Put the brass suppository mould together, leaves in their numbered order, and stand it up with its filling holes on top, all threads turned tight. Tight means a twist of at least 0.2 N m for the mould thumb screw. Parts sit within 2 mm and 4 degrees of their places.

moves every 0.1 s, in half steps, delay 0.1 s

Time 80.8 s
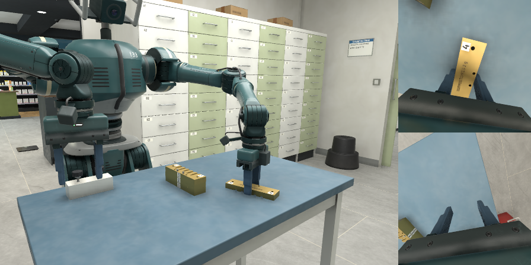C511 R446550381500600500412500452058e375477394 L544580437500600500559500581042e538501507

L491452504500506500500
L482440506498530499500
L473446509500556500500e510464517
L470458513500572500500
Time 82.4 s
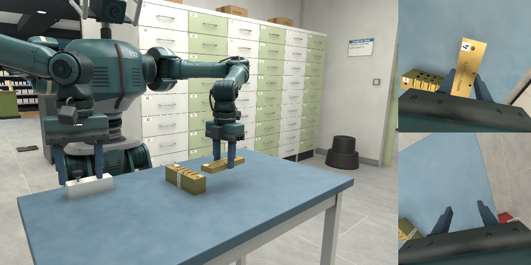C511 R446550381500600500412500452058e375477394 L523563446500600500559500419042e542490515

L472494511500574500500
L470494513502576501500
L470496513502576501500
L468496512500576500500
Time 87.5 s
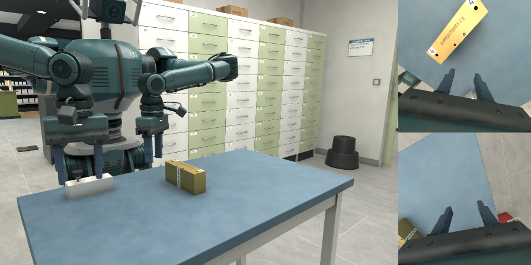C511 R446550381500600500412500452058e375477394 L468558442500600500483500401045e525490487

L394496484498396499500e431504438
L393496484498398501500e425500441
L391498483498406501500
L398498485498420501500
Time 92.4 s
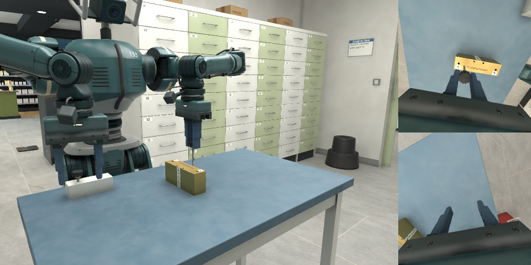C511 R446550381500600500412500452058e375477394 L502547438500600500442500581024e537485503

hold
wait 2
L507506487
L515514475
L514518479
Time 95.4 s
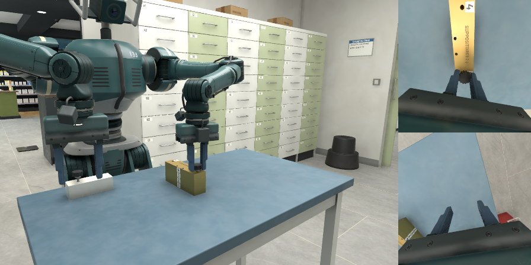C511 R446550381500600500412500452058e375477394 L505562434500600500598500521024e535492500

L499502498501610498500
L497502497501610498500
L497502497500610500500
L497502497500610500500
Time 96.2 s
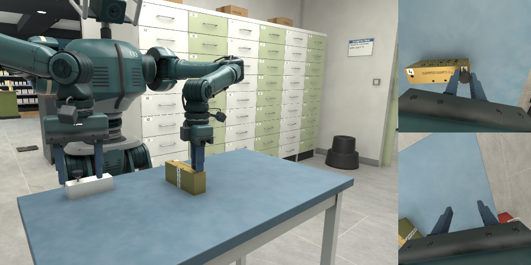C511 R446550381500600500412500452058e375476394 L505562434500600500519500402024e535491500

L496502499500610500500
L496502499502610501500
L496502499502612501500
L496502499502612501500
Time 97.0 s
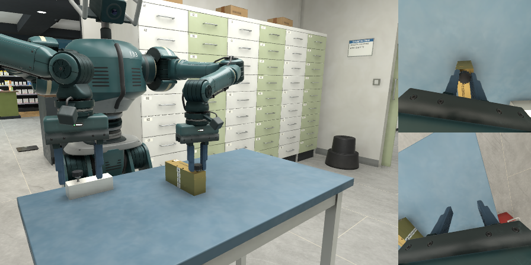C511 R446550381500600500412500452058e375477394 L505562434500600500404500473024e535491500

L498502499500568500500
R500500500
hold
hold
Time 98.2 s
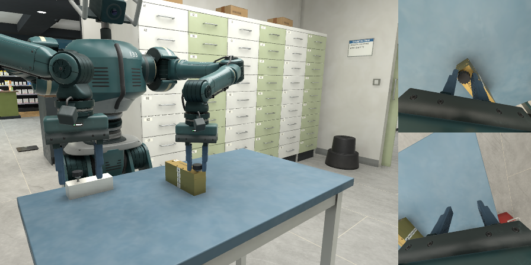C511 R446550381500600500412500452058e375477394 L505563434500600500400500508035e535491500

L500500500500392500500
L500500500500390500500
L500500500500390500500
L500500500500392500500
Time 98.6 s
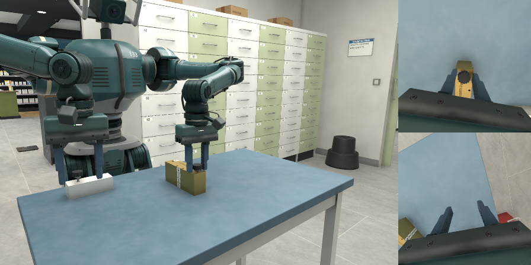C511 R446550381500600500412500452058e375477394 L505563434500600500423500436035e535492500

L500500500500392500500e500496500
L500500500500390500500
L500500500498390499500
L500498500498392499500
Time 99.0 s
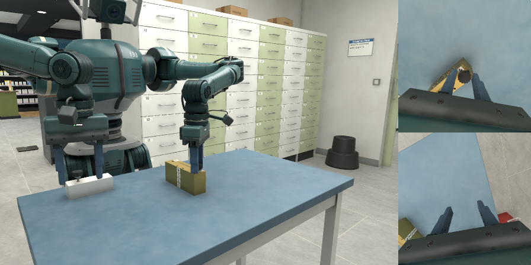C511 R446550381500600500412500452058e375477394 L505563434500600501491501400035e535492500

L502500501500392500500
L500500500500392500500
L500500500500390500500
L500498500498390499500
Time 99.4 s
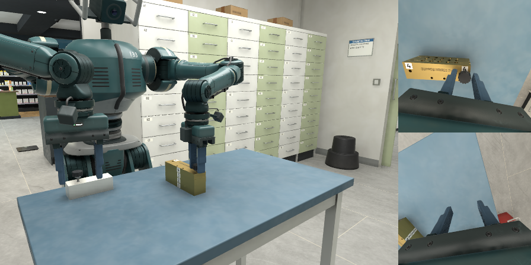C511 R446550381500600500412500452058e375477394 L505563434500600500564500423035e535493500

L500500500498390499500e501496502
L500500500498390499500
L500500500500392500500
L500500500500390500500
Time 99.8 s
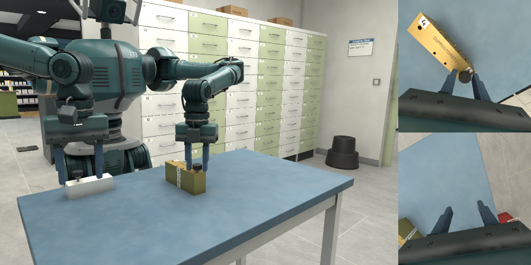C511 R446550381500600500412500452058e375477394 L505562434500600500600500492035e535492500

L500500500500390500500
L500498500498392499500
L500500500498390499500
L500500500500392500500e500496500
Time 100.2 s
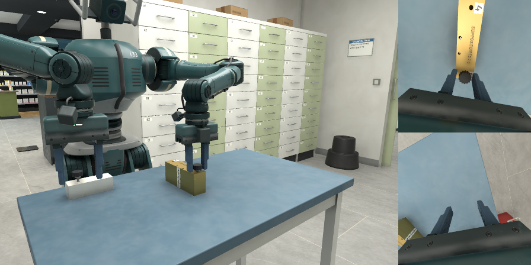C511 R446550381500600500412500452058e375477394 L505562434500600500575500566035e535493500

L500500500500392500500
L501498498500390500500
L500500500500390500500
L500500500500394500500
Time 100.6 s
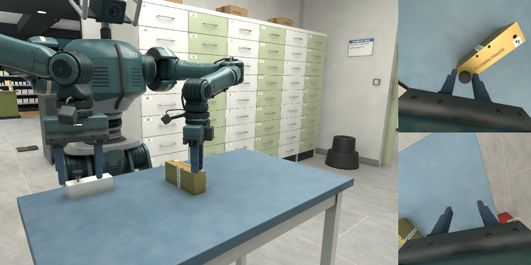C511 R446550381500600500412500452058e375477394 L505562434500600500507500600035e535493500

L500500500498418499500
L500500500498450499480
L500500500500482500500
L500500500500510500500
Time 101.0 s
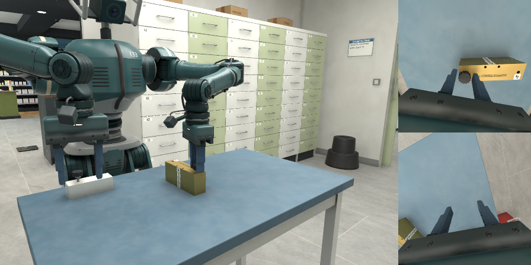C511 R446550381500600500412500452058e375477394 L505562434500600500459500591033e535493501

L500500500500534500500
L500500500500552500500
L500500500500576500500
L501500498502598501500e499492498
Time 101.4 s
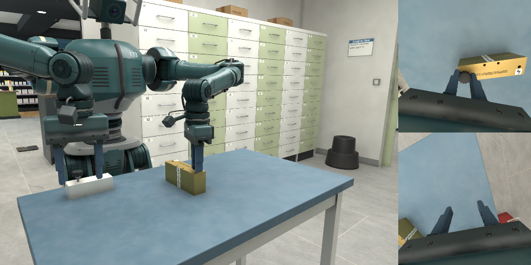C511 R446550381500600500412500452058e375477394 L505562434500600500484500599025e535494501

L501500498502606501500
L501500498500608500500
L501500498500610500500
L501500498500608500500
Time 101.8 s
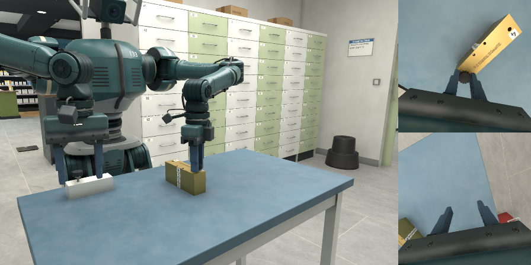C511 R446550381500600500412500452058e375477394 L505562434500600500557500582025e535493500

L501500498500608500500
L501500498500608500500
L501500498500610500500
L501500498501610498500
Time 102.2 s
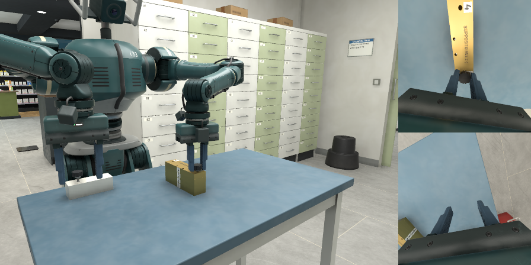C511 R446550381500600500412500452058e375477394 L505562434500600500598500518025e535493501

L499500498501610498500e499492498
L499500498500610500500
L499500498500608500500
L499500498500608500500
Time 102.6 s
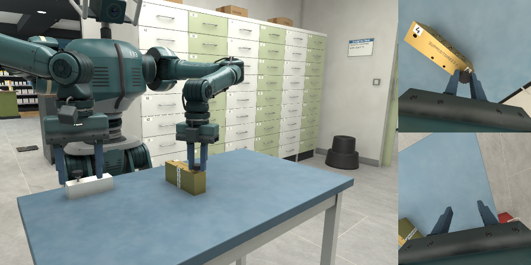C511 R446550381500600500412500452058e375476394 L505562434500600500582500443025e535492500

L499500498500608500500
L499500498500610500500
L499500498500610500500
L499500498501608498500
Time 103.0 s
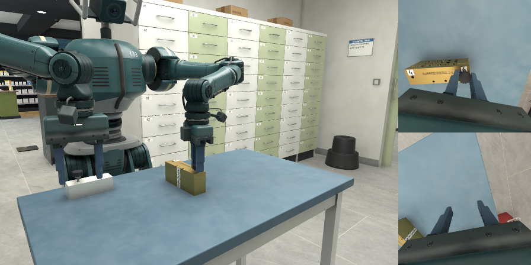C511 R446550381500600500412500452058e375476394 L505562434500600500517500401025e535492500

L499500498501608498500
L498500499500610500500
L498500499502610501500e500492500
L498500499502608501500
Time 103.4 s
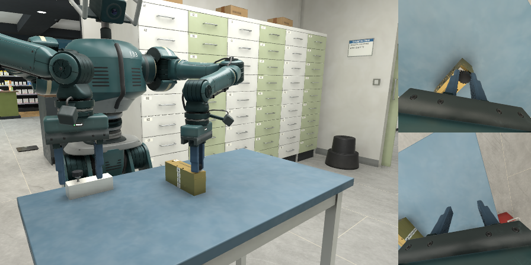C511 R446550381500600500412500452058e375477394 L505562434500600500443500418025e535492500

L498500499502608501500
L498500499502608499500
L498500499501608498500
L500500500500604500500
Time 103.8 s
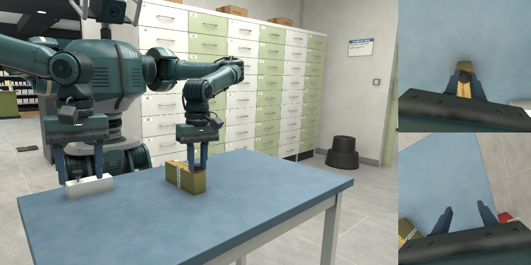C511 R446550381500600500412500452058e375477394 L505562434500600500404500472025e535492500

L500500500500566500500
hold
hold
hold
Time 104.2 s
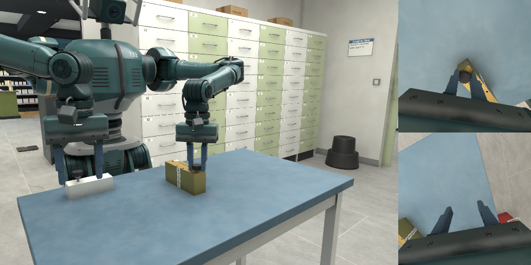C511 R446550381500600500412500452058e375477394 L505562434500600500402500521025e535492500

L500500500500488500510
L500500500500472500500
L500500500500440500500
L500500500500408500500e500494500
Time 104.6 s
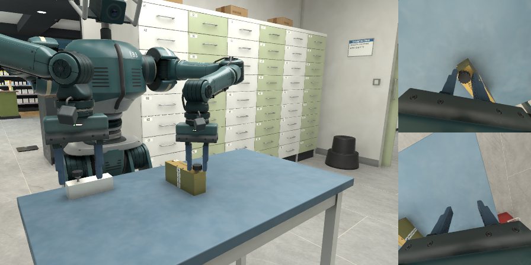C511 R446550381500600500412500452058e375477394 L505562434500600500400500507035e535492500

L500500500500394500500
L500500500500390500500
L500500500500392500500
L500500500500390500500
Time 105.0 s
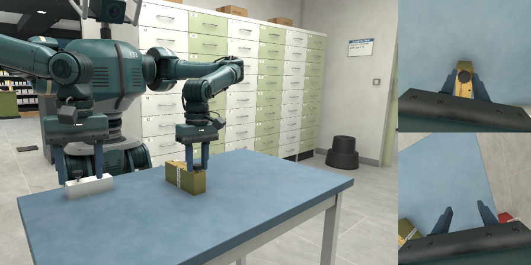C511 R446550381500600500412500452058e375477394 L505563434500600500423500436035e535492500

L500500500500390500500
L500500500498390499500
L500500500498392499500
L500500500500390500500
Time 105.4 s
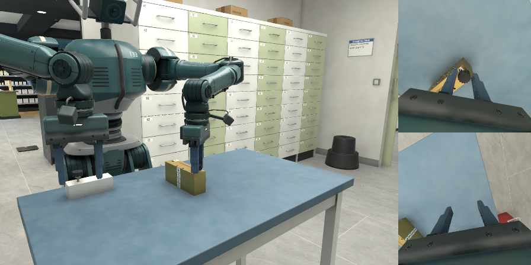C511 R446550381500600500412500452058e375477394 L505562434500600500491500400035e535492500

L500500500500392500500e500496500
L500500500500392500500
L500500500500390500500
L500500500500390500500
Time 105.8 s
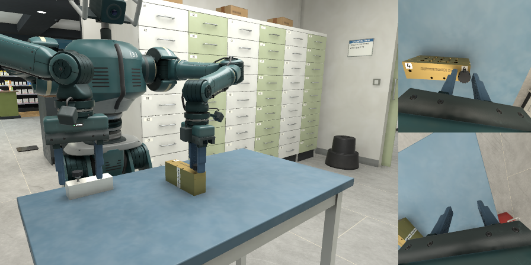C511 R446550381500600500412500452058e375477394 L505562434500600500565500424035e535492500

L500500500498392499500
L500500500498390499500
L500500500500390500500
L500500500500392500500e500496500
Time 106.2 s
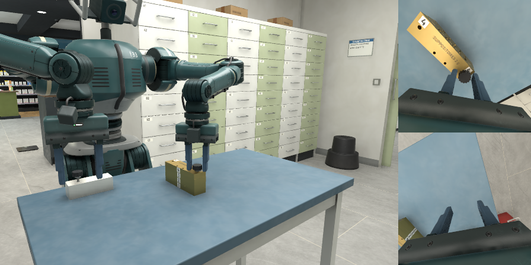C511 R446550381500600500412500452058e375477394 L505562434500600500600500492035e535493500

L498500499500390500500
L498500499498392499500
L500500500500392500500
L502500501500392500500
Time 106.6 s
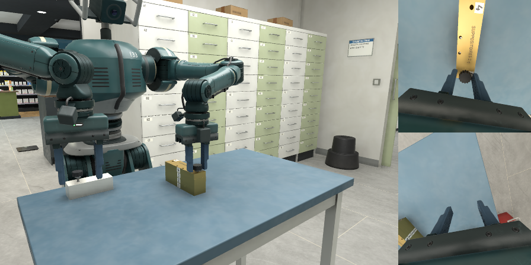C511 R446550381500600500412500452058e375477394 L505563434500600500575500566035e535493500

L500500500500392500500
L500500500500390500500
L500500500500390500500
L500500500498394499500e501496502
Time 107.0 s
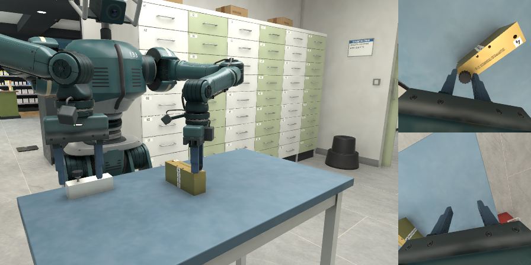C511 R446550381500600500412500452058e375477394 L505562434500600500507500600035e535494500

L500500500498418499500
L500500500500450500480
L500500500502482501500
L500500500500508500500
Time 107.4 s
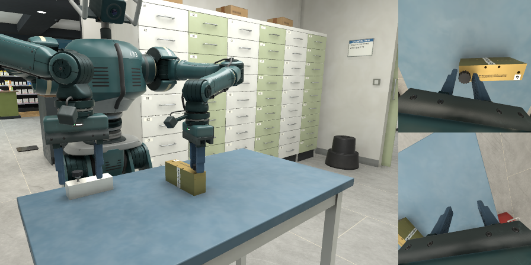C511 R446550381500600500412500452058e375477394 L505563434500600500457500590029e535493500

L500500500500534500500
L500500500500554500500
L501500498500578500500
L501500498500596500500
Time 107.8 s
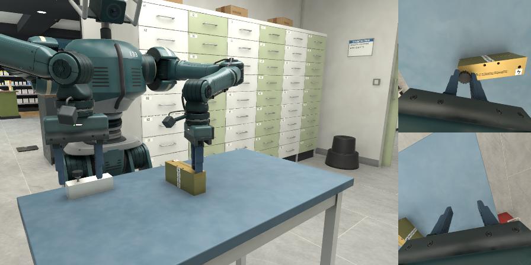C511 R446550381500600500412500452058e375477394 L505563434500600500484500599024e535493500

L501500498500606500500
L501500498500610500500
L501500498500608500500
L501500498500606500500
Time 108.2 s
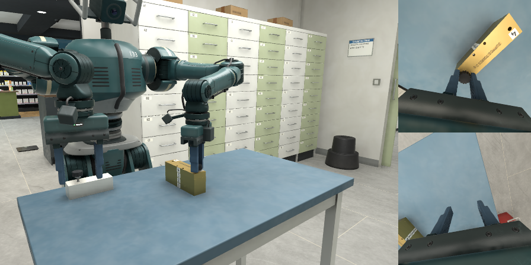C511 R446550381500600500412500452058e375477394 L505563434500600500557500582024e535493501

L501500498500610500500e500492500
L501500498500608500500
L501500498501610498500
L501500498501608498500
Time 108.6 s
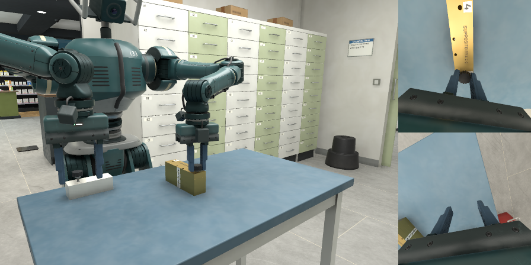C511 R446550381500600500412500452058e375476394 L505563434500600500598500518024e535492501

L499500498501610498500
L499500498500610500500
L499500498500608500500
L499500498501608498500
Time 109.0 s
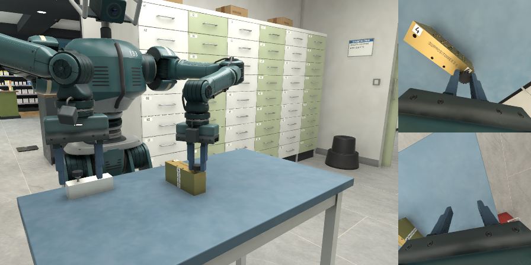C511 R446550381500600500412500452058e375476394 L505563434500600500582500443024e535492501

L499500498501610498500
L499500498500610500500
L499500498500608500500
L499500498502610501500
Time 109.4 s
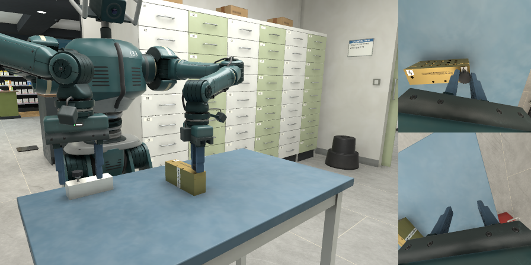C511 R446550381500600500412500452058e375476394 L505563434500600500518500402024e535492500

L498500499502610501500e499494498
L498500499502610501500
L498500499502610501500
L498500499502610501500
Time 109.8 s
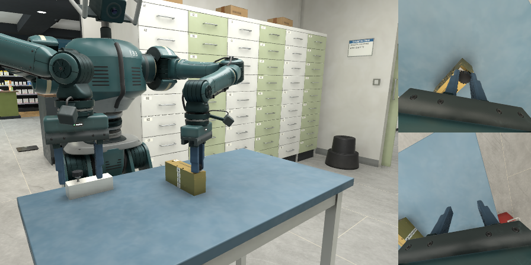C511 R446550381500600500412500452058e375476394 L505563434500600500443500418024e535492500

L498500499502608501500
L498500499502606501500
L498500499501610498500
L500500500501602498500
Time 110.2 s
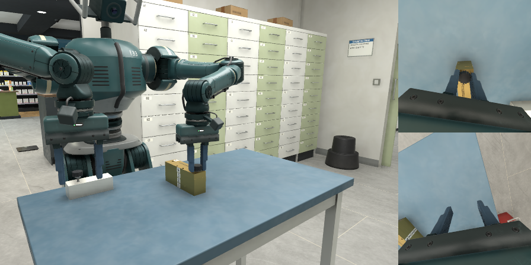C511 R446550381500600500412500452058e375476394 L505563434500600500404500472024e535492500

L500500500500564500500
hold
L500500500501504498500
hold
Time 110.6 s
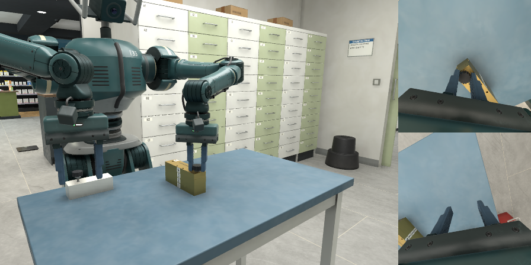C511 R446550381500600500412500452058e375476394 L505563434500600500402500521024e535492500

L500500500500498500510
L500500500500488500500
L500500500501472498500
L500500500501440498500e500492500
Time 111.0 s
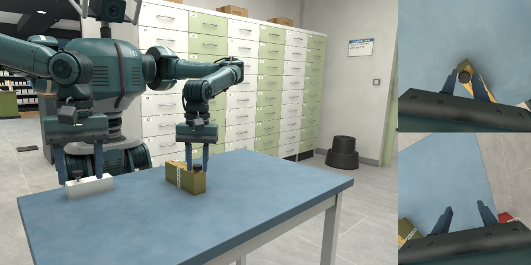C511 R446550381500600500412500452058e375476394 L505563434500600500401500515034e535492500

L500500500500410500500
L500500500500396500500
L500498500500392500500
L500500500498390499500
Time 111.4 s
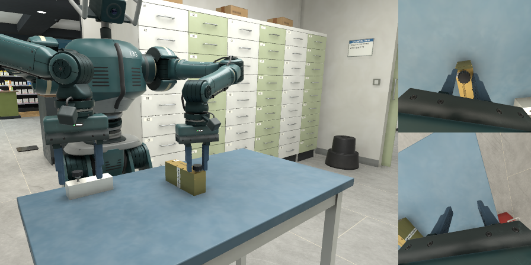C511 R446550381500600500412500452058e375476394 L505563434500600500412500453034e535492500

L500500500498390499500
L500500500500392500500
L500500500499390502500e501496502
L500500500500392500500
